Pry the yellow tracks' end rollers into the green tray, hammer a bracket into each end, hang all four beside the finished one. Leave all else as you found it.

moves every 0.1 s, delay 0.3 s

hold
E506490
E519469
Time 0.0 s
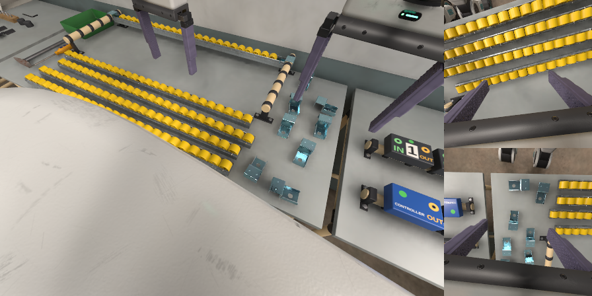C558 R552558310500600500417500556128e596508252 L464572370500600500417500556128e407497322 E534558

E532448
E536441
E527455
hold
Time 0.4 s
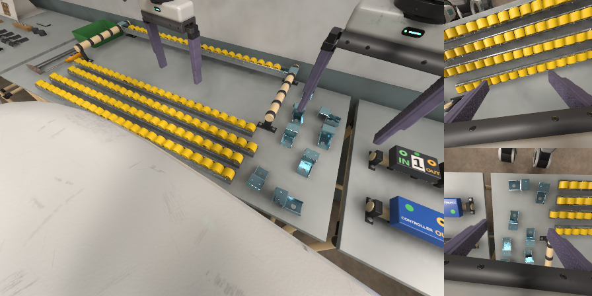C552 R556560305500600500421500561128e597510244 L473574370500600500420500561128e413499326 E538552

hold
hold
hold
hold
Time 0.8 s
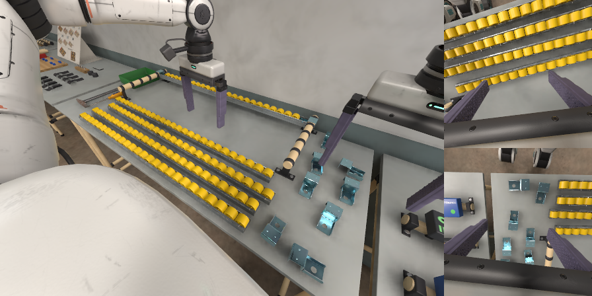C543 R563563297500600500427500568128e597513233 L486577370500600500426500568128e422502331 E543543

hold
E499501
E484505
E456513
E422522
E396530
E384533
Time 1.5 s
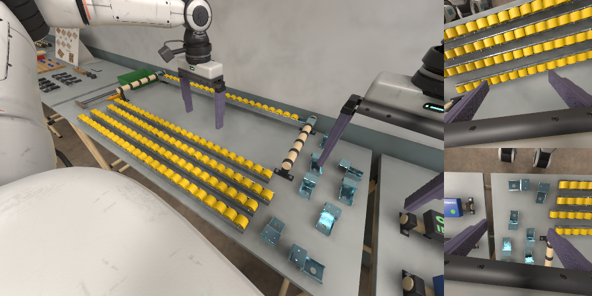C544 R559563301500600500423500563128e597512239 L477576369500600500422500563128e416502326 E539544

E391531
E415524
E449514
hold
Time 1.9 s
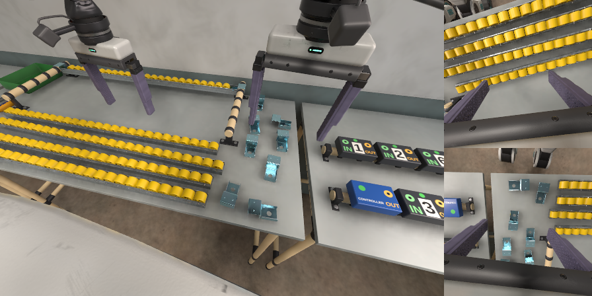C551 R521560322500600500403500522128e583510284 L418574347500600500402500522128e382499281 E513552

hold
hold
hold
hold
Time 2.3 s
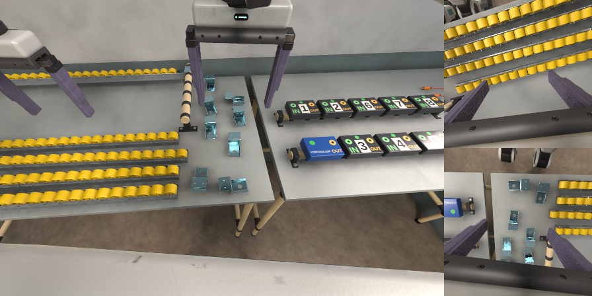C554 R505559326500600500400500505128e573509298 L399573332500600500400500505128e375498261 E503554

hold
R500499500 L500499500
R500493500e500493500 L500493500e500493500
R500485500e500485500 L500485500e500485500
R500478500e500479500 L500478500e500479500
R500476500e499477500 L500476500e500477500
R500476500e500477500 L500476500e500477500
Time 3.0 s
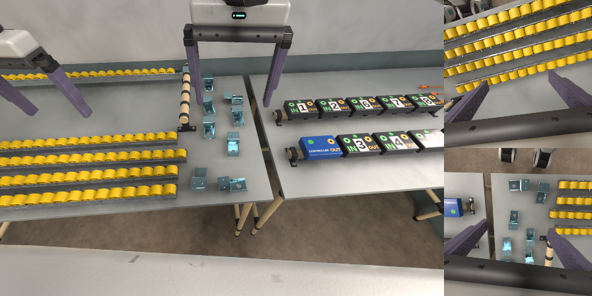C554 R505559326500600500400500505128e573508298 L399573331500600500400500505128e375497261 E503554

R500481500e501479500 L500481500e500479500
R500489500e501487500 L500489500e500486500
R500497500
hold
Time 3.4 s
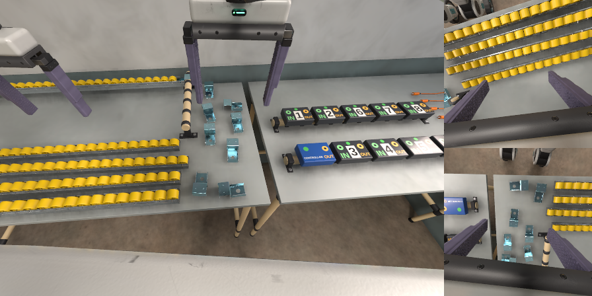C554 R505558326500600500400500505128e573508298 L399572332500600500400500505128e375497261 E503554

hold
hold
hold
B500500503
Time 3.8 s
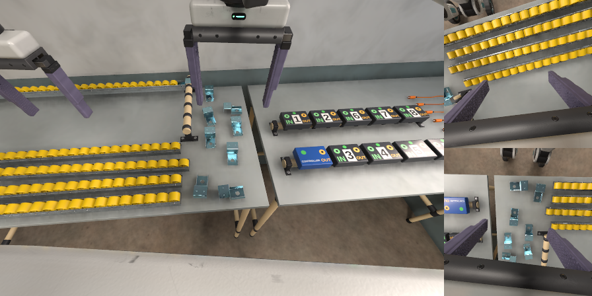C554 R505559326500600500400500505128e573509298 L399573332500600500400500505128e375498261 E503554

B500500509
B500500516
B500500523
R499500500 B500500530
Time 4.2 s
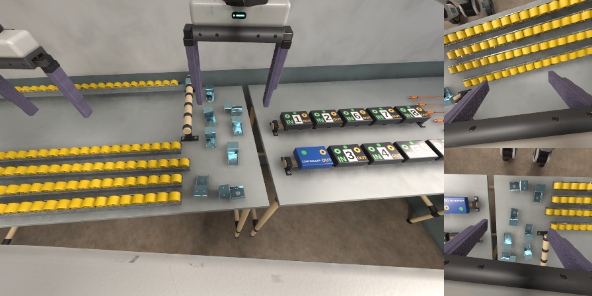C554 R505559326500600500400500505128e573509298 L399573332500600500400500505128e375498261 E503554

L499500499 B500500536
B500500542
B500500547
B500500553
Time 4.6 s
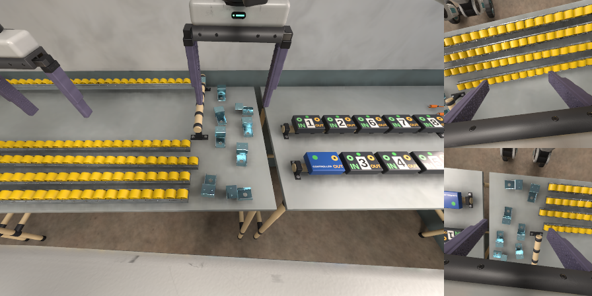C554 R504559326500600500400500505128e572509298 L399573331500600500400500505128e375498260 E503554

B500500558
R499500500 B500500563
B500500567
L499500499 B500500571
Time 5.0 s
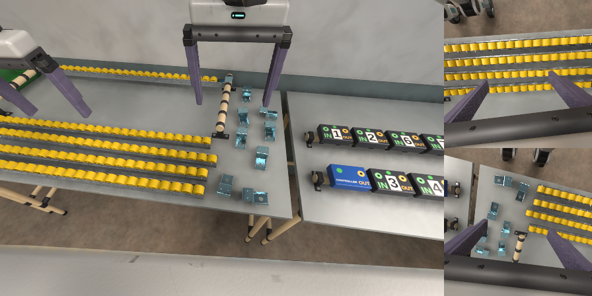C554 R504559326500600500400500505128e572509298 L399573331500600500400500505128e375498260 E503554

B500500574
B500500577
B500500580
B500500582
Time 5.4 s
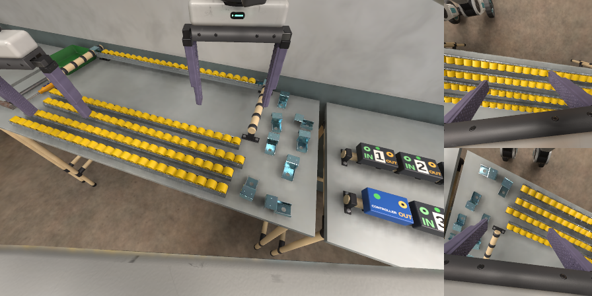C554 R504559326500600500400500505128e572509299 L398573331500600500400500505128e375498260 E503554

B500500583
B500500584
B500500585
B500500585
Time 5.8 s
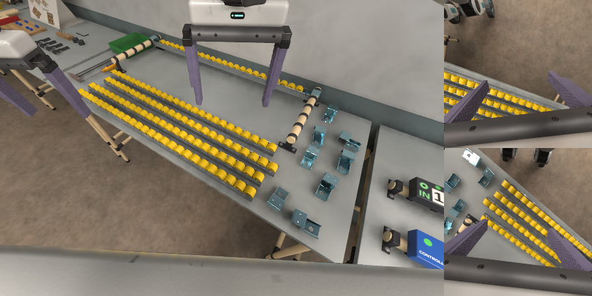C554 R504559326500600500400500505128e572509299 L398573331500600500400500505128e375498260 E503554

B500500583
B500500582
B500500580
B500500578
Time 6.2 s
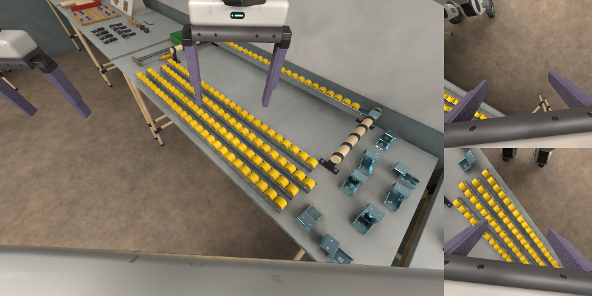C554 R504559326500600500400500505128e572509299 L399573331500600500400500505128e375498260 E503554

B500500575
B500500572
B500500569
B500500564
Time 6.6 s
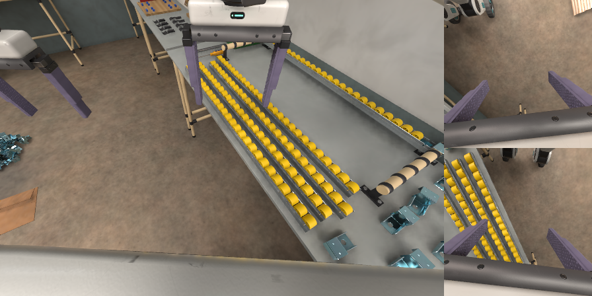C554 R504559326500600500400500505128e572509299 L399573331500600500400500505128e375498260 E503554

B500500559
B500500554
L501500501 B500500549
B500500544
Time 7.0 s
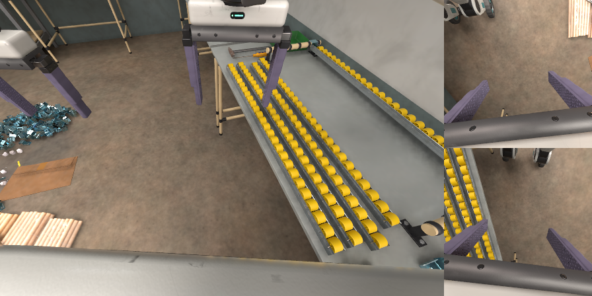C554 R504559326500600500400500505128e572509299 L399573331500600500400500505128e375498260 E503554

B500500538
R501500500 B500500531
B500500524
L501500500 B500500518
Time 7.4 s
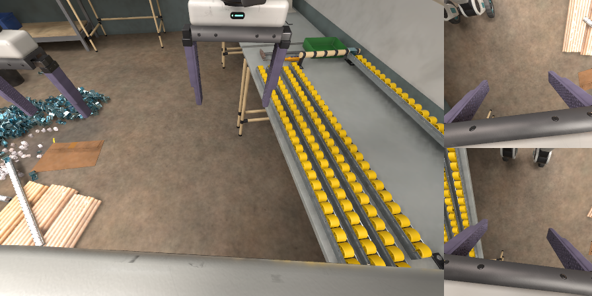C554 R504559326500600500400500505128e572509299 L399573331500600500400500505128e375498260 E503554

R501500500 L501500501 B500500512
L501500501
B504500501
B510500499
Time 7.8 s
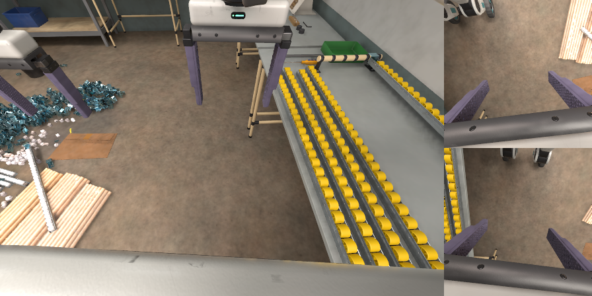C554 R505559326500600500400500505128e573509299 L399573332500600500400500505128e375498261 E503554

B519500499
B527500500
B535500500
B542500500
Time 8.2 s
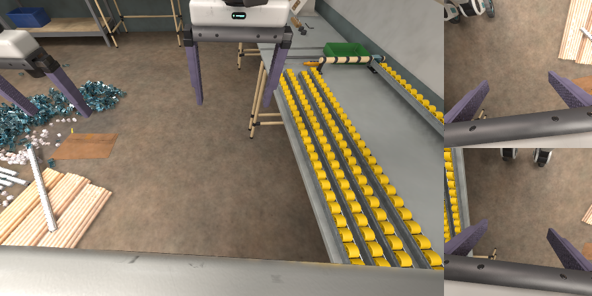C554 R505559326500600500400500505128e573509299 L399573332500600500400500505128e375498261 E503554

B548500500
B553500499
B558500499
B563500499
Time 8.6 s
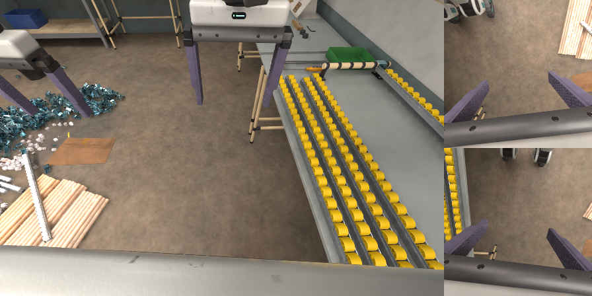C554 R505559326500600500400500505128e573509299 L399573332500600500400500505128e375498261 E503554

B567500500
B569500499
L500500500 B570500499
B571500499
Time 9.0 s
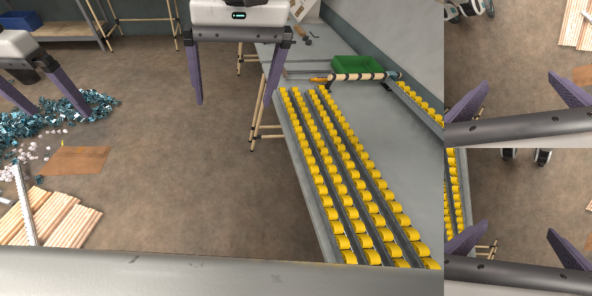C554 R505559326500600500400500505128e573509299 L399573332500600500400500505128e375498261 E503554

B571500500
B569500500
B567500499
B564500499
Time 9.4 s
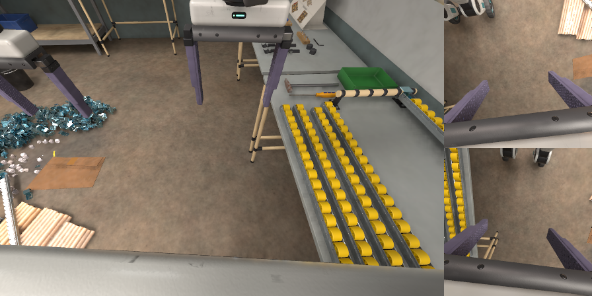C554 R505559326500600500400500505128e573509299 L399573332500600500400500505128e375498261 E503554

B560500499
B555500499
B549500500
B543500500
